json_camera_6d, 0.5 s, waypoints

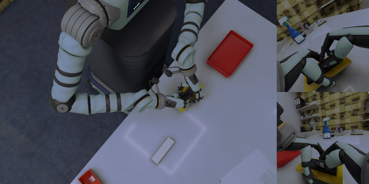R 196 11 1235, 60 -37 71, 76 54 -37, 0, tips 13 31 104, 13 47 106, 5 36 63. L 201 11 1262, -19 49 85, -77 -61 18, 67, tips 13 1 104, 18 -79 105, 4 -80 105. Base. Camera 1243, 1 -29 -96
{"right": {"position": [0.196, 0.011, 1.235], "rotation": [0.243, -0.761, -0.602, 0.759, 0.536, -0.371], "gripper": 0.000, "thumb": [0.013, 0.031, 0.104], "index": [0.013, 0.047, 0.106], "middle": [0.005, 0.036, 0.063]}, "left": {"position": [0.201, 0.011, 1.262], "rotation": [-0.605, 0.623, -0.496, -0.773, -0.608, 0.180], "gripper": 0.067, "thumb": [0.013, 0.001, 0.104], "index": [0.018, -0.079, 0.105], "middle": [0.004, -0.080, 0.105]}, "base": [0.000, 0.000, 0.000]}

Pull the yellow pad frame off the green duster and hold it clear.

{"right": {"position": [0.196, 0.012, 1.241], "rotation": [0.243, -0.761, -0.601, 0.758, 0.536, -0.371], "gripper": 0.000, "thumb": [0.013, 0.031, 0.105], "index": [0.014, 0.048, 0.105], "middle": [0.005, 0.036, 0.063]}, "left": {"position": [0.202, 0.012, 1.263], "rotation": [-0.605, 0.623, -0.496, -0.774, -0.607, 0.181], "gripper": 0.050, "thumb": [0.013, -0.009, 0.104], "index": [0.018, -0.071, 0.105], "middle": [0.004, -0.072, 0.105]}, "base": [0.000, 0.000, 0.000]}
